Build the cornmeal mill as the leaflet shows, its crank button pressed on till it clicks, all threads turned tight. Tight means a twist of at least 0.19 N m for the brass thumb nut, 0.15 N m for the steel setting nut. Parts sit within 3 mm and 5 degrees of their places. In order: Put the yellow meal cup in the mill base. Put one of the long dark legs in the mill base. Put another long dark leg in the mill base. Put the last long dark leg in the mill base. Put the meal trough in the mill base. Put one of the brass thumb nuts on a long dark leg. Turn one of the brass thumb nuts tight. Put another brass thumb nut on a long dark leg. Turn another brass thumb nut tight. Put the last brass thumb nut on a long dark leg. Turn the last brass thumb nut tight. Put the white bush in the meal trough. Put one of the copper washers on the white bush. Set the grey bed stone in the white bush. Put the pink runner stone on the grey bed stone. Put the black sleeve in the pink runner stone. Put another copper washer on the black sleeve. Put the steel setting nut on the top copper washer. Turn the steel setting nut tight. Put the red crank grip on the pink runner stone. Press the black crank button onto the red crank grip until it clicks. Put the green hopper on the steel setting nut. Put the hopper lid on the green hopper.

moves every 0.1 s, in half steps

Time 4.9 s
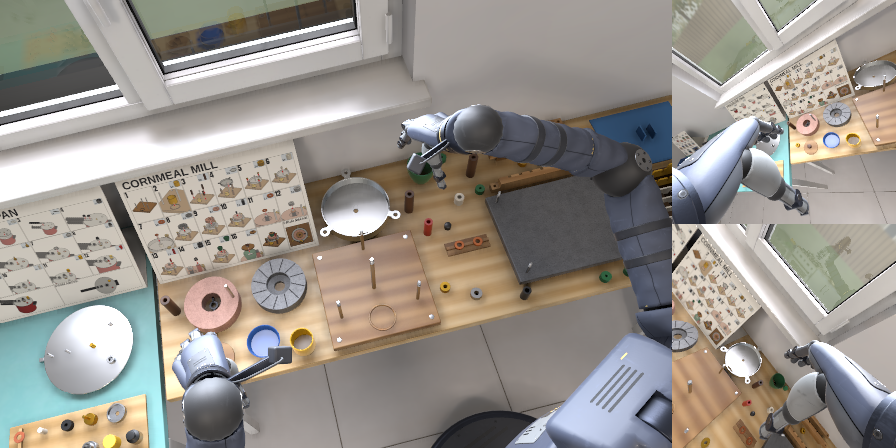C561 R526719405500600500446500584096t515488623i521606624m504606625r487607622l472604602e609710389 L440716310500600500554500416096t515512623i521394624m504394625r487393622l472396602e453719227

hold
hold
Li501500500r500511501l500502501
Li502500500m501500500r500542494l502524507
Li502500500m502500500r502563467l506554496
Lr503549448l507560468
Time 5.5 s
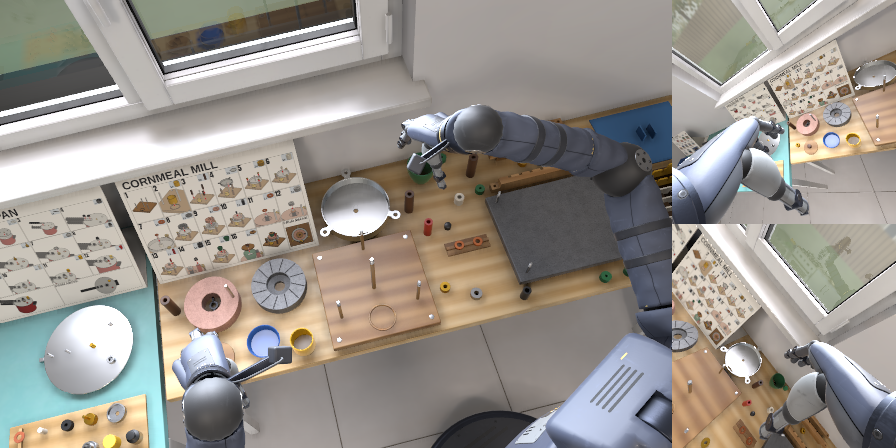C561 R526719405500600500446500584096t515488623i521606624m504606625r487607622l472604602e609710389 L440716310500600500554500416096t515512623i523395624m505394625r489451601l476439605e453719227

Ll505537455
Ll501510466
Ll500500486
Lr500500498l500498495
Lr500499496l500499497
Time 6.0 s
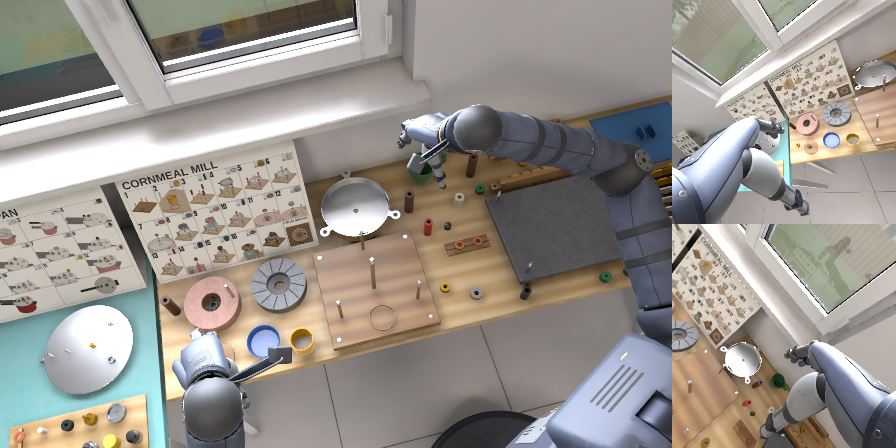C561 R526719405500600500446500584096t515488623i521606624m504606625r487607622l472604602e609710389 L440716310500600500554500416096t515512623i523394624m506394625r490460569l479461561e453719227

Ri501500500r500489501l500498501
Ri502500500m501500500r500458494l502476507 Lr500500498
Ri502500500m502500500r502437467l506446496
Rm502500500r503451448l507440468
Rl505463455
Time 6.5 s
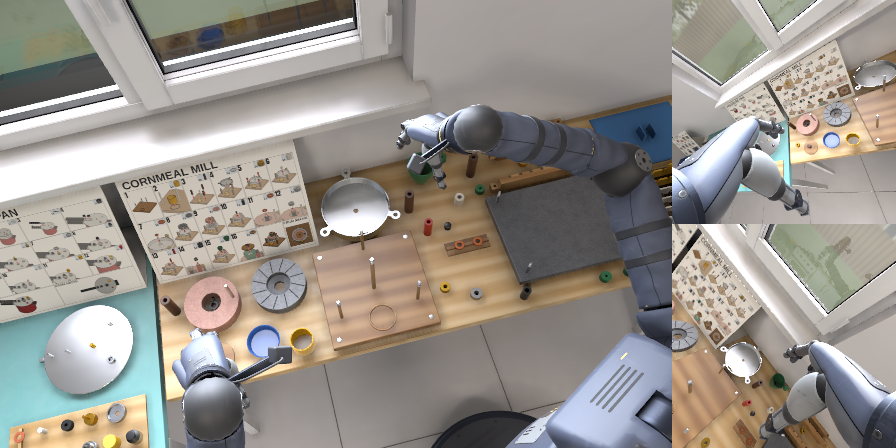C561 R526719405500600500446500584096t515488623i523605624m506606625r490540580l478541585e609710389 L440716310500600500554500416096t515512623i523394624m506394625r490460567l478461560e453719227

Rl501490466
hold
Rr500500498l500502495
Rr500501496l501501497
R497504497497500503500
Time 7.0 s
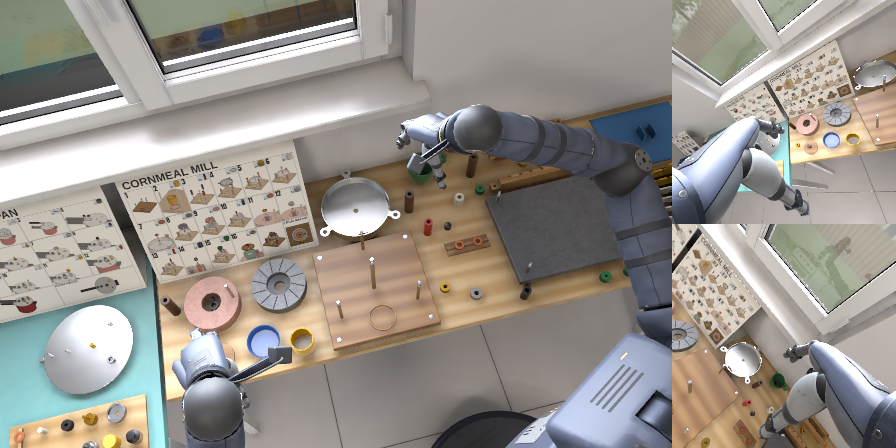C561 R525719405500600500446500584096t515488623i523606624m506606625r490540568l479539560e609710389 L440716310500600500554500416096t515512623i523394624m506394625r490460567l478461560e453719227

R492510491491498508500r500500498l500500499
R486514485484496512500r500500499
R480518480478496518500e512518508
R479522473472496523500e516520509
R477522463465498528500e518530510
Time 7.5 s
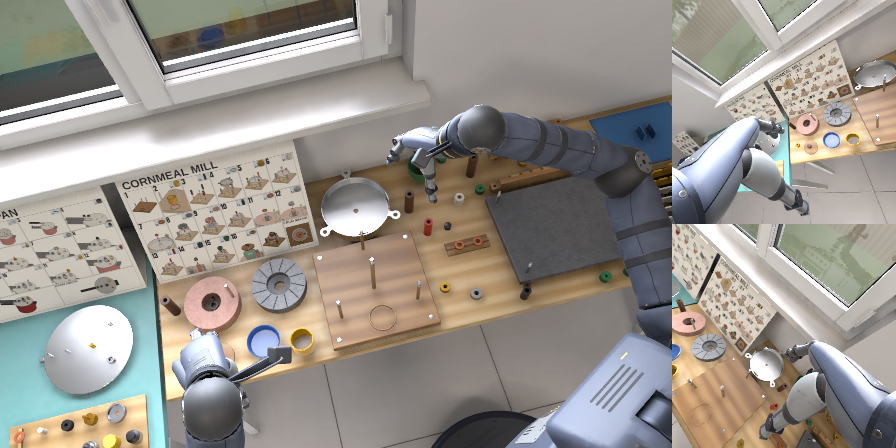C561 R520724399484597480443508582096t515488623i523606624m506606625r490540566l479539560e612715391 L440716310500600500554500416096t515512623i523394624m506394625r490460567l478461560e453719227

R475518456457498531500e519540512
R476512452448500534500e522542511
R478504446441502536500e528548511
R485494444431504538500e533556511
R492478445420506539500e536558508
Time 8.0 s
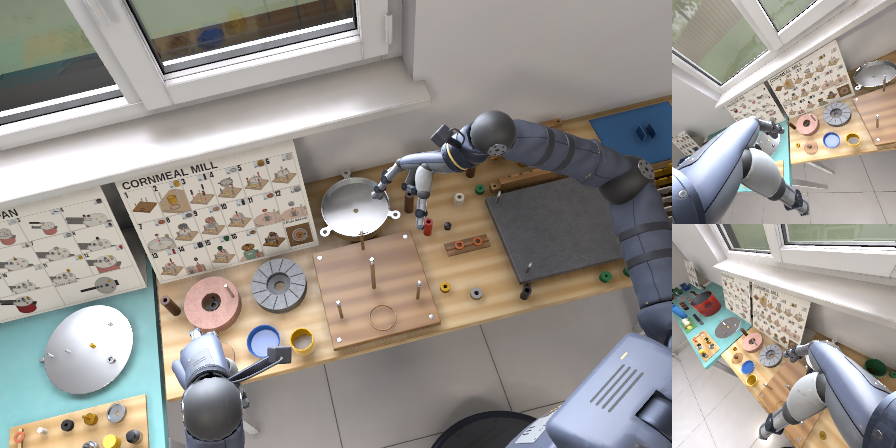C561 R513723383455562435438531572096t515488623i523606624m506606625r490540566l479539560e618727394 L440716310500600500554500416096t515512623i523394624m506394625r490460567l478461560e453719227

R500464452413508538500e540560506
R511450464404510536500e544562502
R523438480396512533500e548564497
R534434501387512531500e553562494
R544430526381512528500e557558489
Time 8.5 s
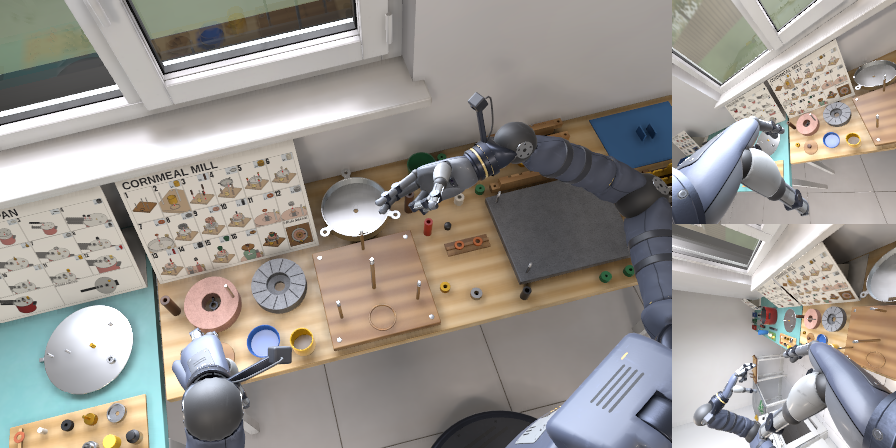C561 R518704377440471425429562532096t515488623i523606624m506606625r490540566l479539560e631743394 L440716310500600500554500416096t515512623i523394624m506394625r490460567l478461560e453719227

R554438553375512523500e560562484
R561450576369510521500e561556479
R568470595366508518500e562552475
R572494609365508517500e566548470
R574524616362508517500e567542466
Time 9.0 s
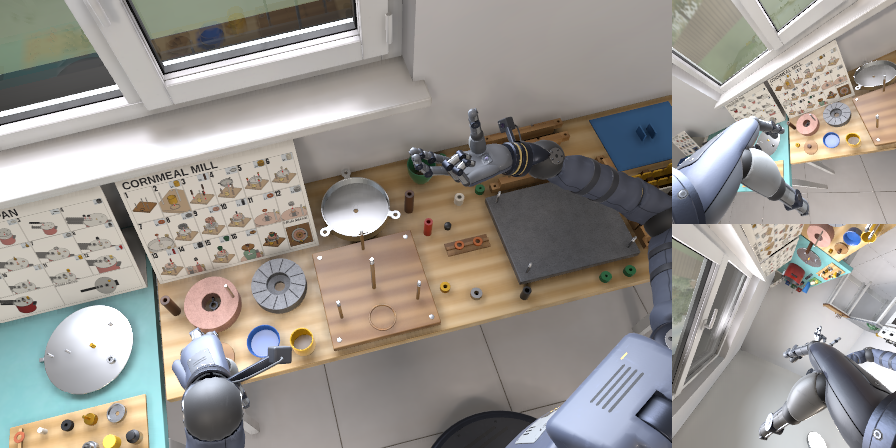C561 R536694404448416514418545464096t515488623i523606624m506606625r490540566l479539560e648757388 L440716310500600500554500416096t515512623i523394624m506394625r490460567l478461560e453719227

R575556614361508516500
R574586606362508514500
R572612591365510514500
R571630568366514512500
R569640543372518512500
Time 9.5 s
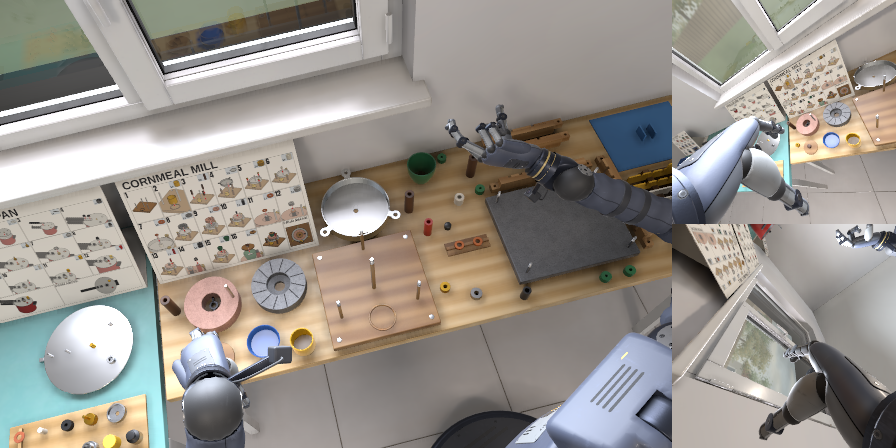C561 R556725431462487591412475459096t515488623i523606624m506606625r490540566l479539560e666763378 L440716310500600500554500416096t515512623i523394624m506394625r490460567l478461560e453719227

R568638517379522510500
R566628497389524508500e542496471
R565612480398528506500e533496475
R563594468407532506500e529492480
R561572458418534505500e523492483
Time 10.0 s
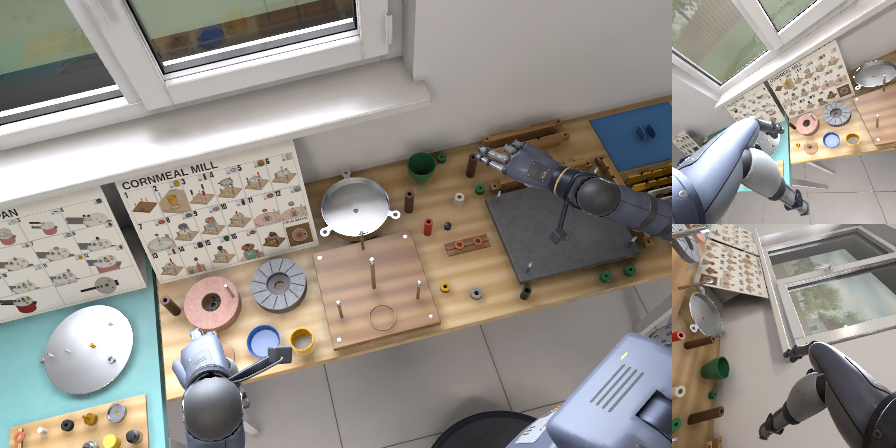C561 R575759427481570569413455521096t515488623i523606624m506606625r490540566l479539560e678761370 L440716310500600500554500416096t515512623i523394624m506394625r490460567l478461560e453719227

R558554455431534503500e515498486
R555540456439534502500e511500488
R551528457446532500500e507500493
R550518459453530499500e505500494
R547510462460530500500e505502494
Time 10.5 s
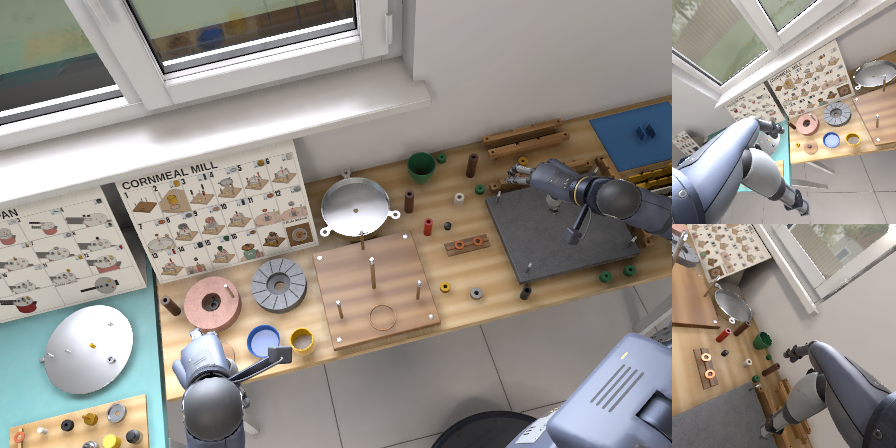C561 R590769413494596529427476565096t515488623i523606624m506606625r490540566l479539560e681761366 L440716310500600500554500416096t515512623i523394624m506394625r490460567l478461560e453719227

R542506465466528499500e504502496
R536504468470524498500e501502499
R534502471476520497500e503500497
R528500474481518497500e503500497
R524500479484514497500e501500499
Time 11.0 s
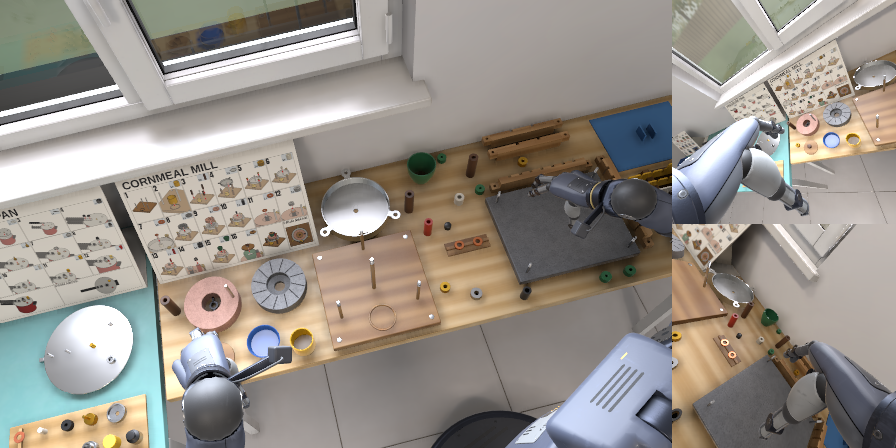C561 R599770404499600506443494582096t515488623i523606624m506606625r490540566l479539560e683761364 L440716310500600500554500416096t515512623i523394624m506394625r490460567l478461560e453719227

R519498485487510497500
R513498488491508498500
R508500494496506499500
R503502497497502500500
hold
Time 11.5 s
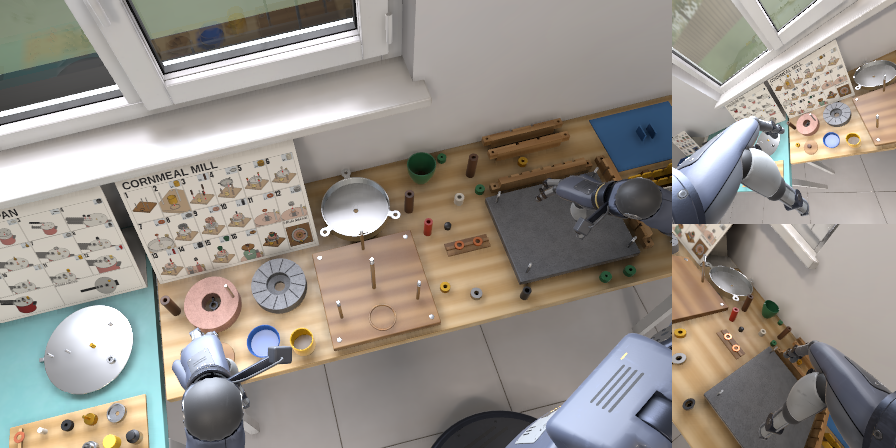C561 R601770401500600500447500585096t515488623i523606624m506606625r490540566l479539560e683761364 L440716310500600500554500416096t515512623i523394624m506394625r490460567l478461560e453719227

hold
R491494519t500502501i500496501m500498500e487496515 L507514517t500498501i500504501m500502500
R480490541t500510501i500486501m500489500 L513532533t500490501i500514501m500511500
R466494563t500511501i500486501m500488500 L519558551t500489501i501514501m500512500
R455502581t500513501i501489500m500488500 L522578562t500487501i501510500m500512500
